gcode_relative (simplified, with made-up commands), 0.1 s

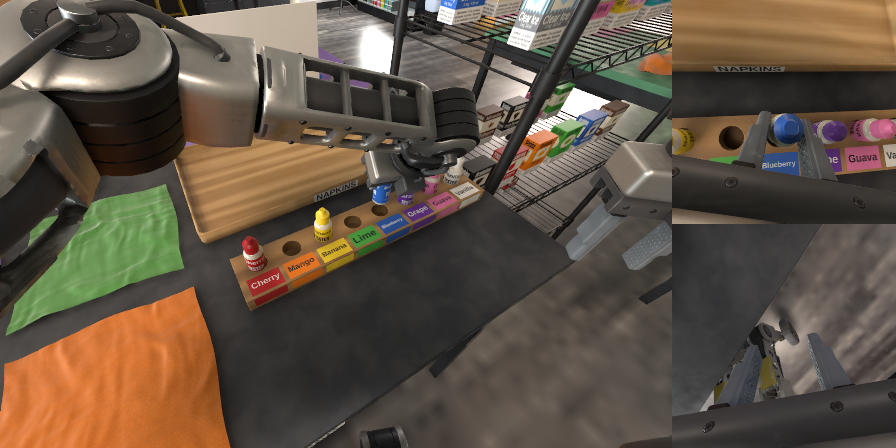R 266 -338 167, 0 0 -100, -35 -94 0, 49. L 500 -148 100, 57 8 -82, 13 -99 0, 29. Base. Head -8 48. Camera 118 -11 427, 66 -9 -74, -14 -99 0

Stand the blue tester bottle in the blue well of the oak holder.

T2 G91 G1 X-0.5 Y-0.2 Z-4.2 A0.0 B0.0 C0.0 S22.9
